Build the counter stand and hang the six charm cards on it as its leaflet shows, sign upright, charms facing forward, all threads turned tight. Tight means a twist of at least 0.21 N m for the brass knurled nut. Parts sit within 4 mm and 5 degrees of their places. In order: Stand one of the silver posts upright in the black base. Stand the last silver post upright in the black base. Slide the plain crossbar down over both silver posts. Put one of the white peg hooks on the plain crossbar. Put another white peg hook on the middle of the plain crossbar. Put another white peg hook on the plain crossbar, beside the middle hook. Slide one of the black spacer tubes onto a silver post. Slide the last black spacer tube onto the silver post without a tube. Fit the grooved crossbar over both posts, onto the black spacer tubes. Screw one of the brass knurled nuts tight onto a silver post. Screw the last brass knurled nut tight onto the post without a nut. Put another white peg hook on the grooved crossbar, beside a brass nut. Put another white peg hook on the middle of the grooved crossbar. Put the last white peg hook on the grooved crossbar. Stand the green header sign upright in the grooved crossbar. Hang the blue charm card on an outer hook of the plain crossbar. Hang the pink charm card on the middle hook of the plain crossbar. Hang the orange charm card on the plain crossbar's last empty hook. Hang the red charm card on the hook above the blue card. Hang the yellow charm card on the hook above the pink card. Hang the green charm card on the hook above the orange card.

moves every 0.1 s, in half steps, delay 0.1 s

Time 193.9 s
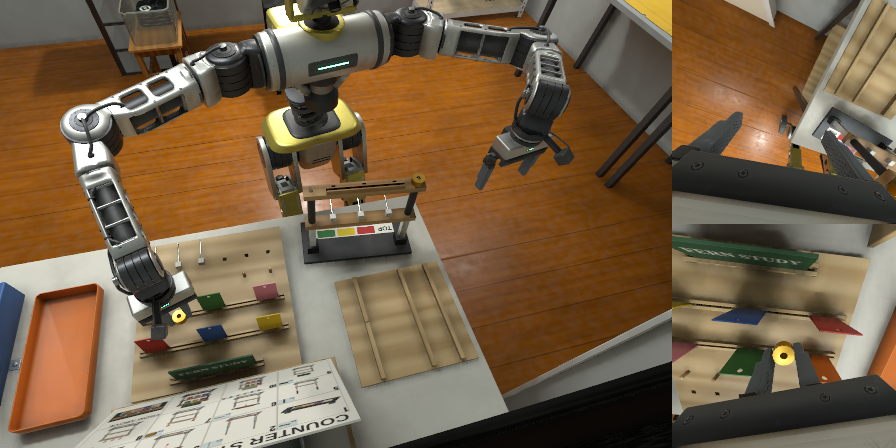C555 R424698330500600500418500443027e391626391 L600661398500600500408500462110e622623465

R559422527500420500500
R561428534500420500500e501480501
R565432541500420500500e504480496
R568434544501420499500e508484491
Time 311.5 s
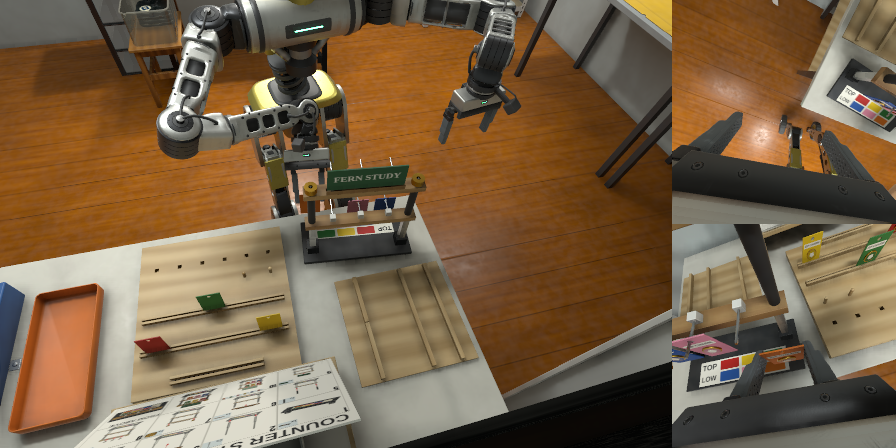C555 R493690404508573432401500488051e425636403 L585661433500600500408500462110e607622500

R545490519
R523494507
hold
hold
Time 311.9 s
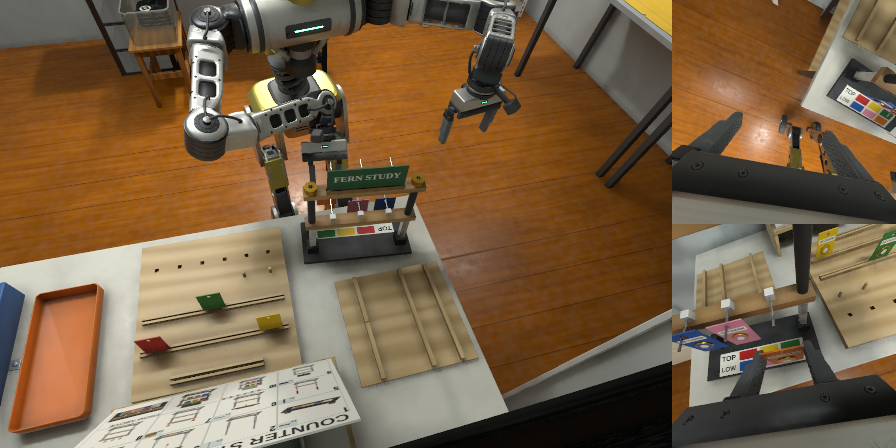C555 R501688407508573432401500488051e438637404 L585661433500600500408500462110e607623500

hold
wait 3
R504496493
R506490484
R507488477
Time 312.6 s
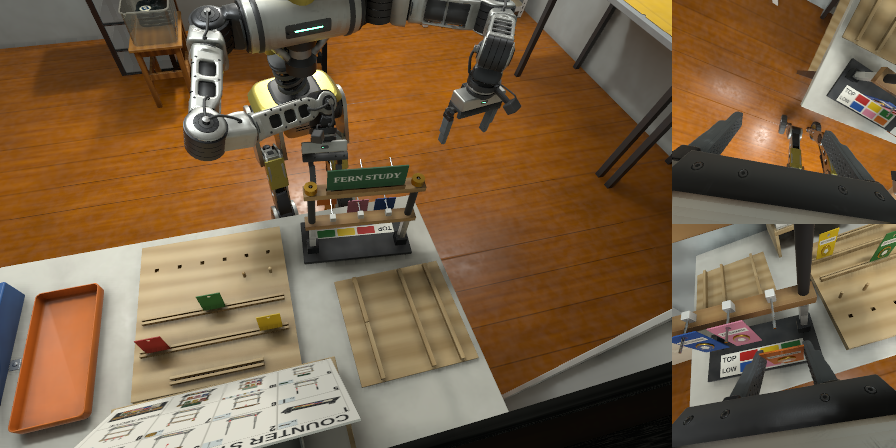C555 R502688406508573432401500488051e438637404 L585661433500600500408500462110e607623500

R507492474
R506498473
R505502474499498499500
R503502473
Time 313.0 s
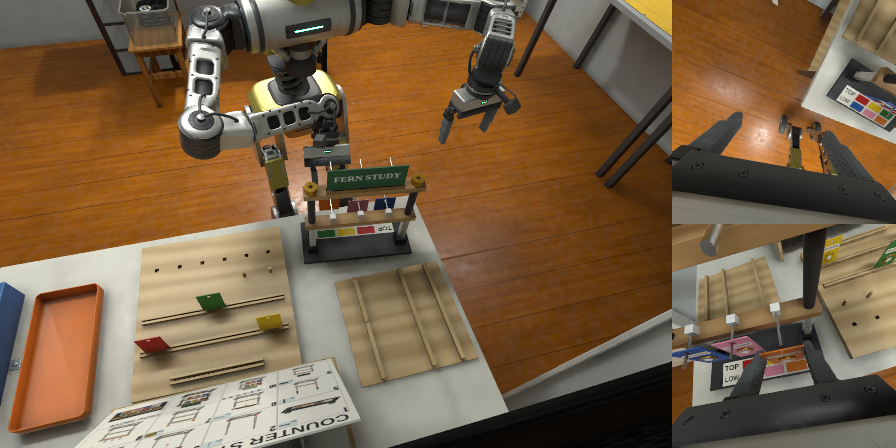C555 R503687401508573432401500488051e437636403 L585661433500600500408500462110e607623500

R502504472
R503504473
R505504477
R504506487
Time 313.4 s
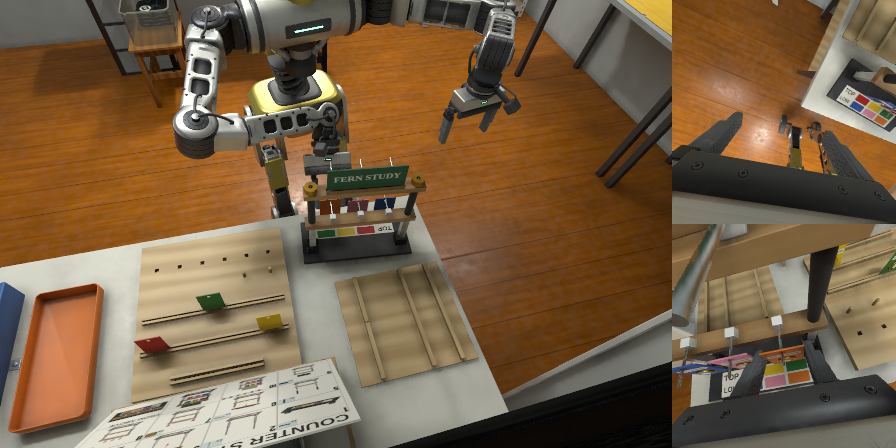C555 R504688395509573432401500487051e434635403 L585661433500600500408500462110e607623500

R501508496
R499506501e503496500
hold
hold
